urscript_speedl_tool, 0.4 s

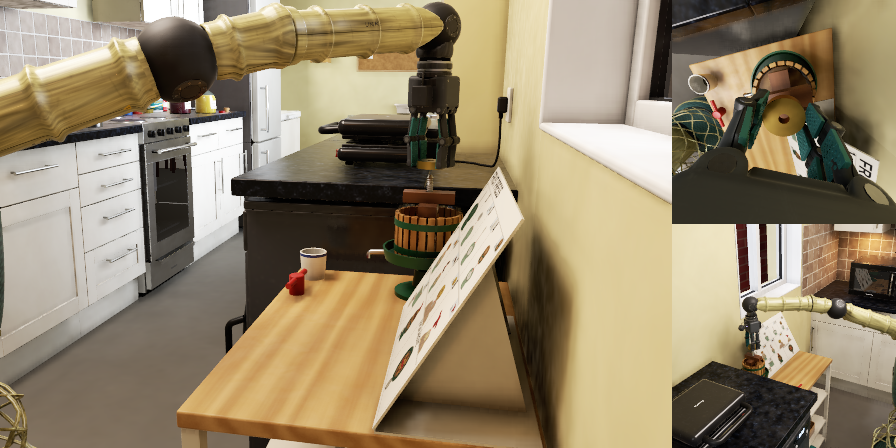R 178 133 1155, 0 100 -1, 76 -1 -65, 49. Camera 400, 0 22 98, 100 -1 0

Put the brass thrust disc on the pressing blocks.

speedl(in_tool([-0.001, -0.001, 0.056, 0.00, 0.00, 0.00]), a=5)
rq_move(165)
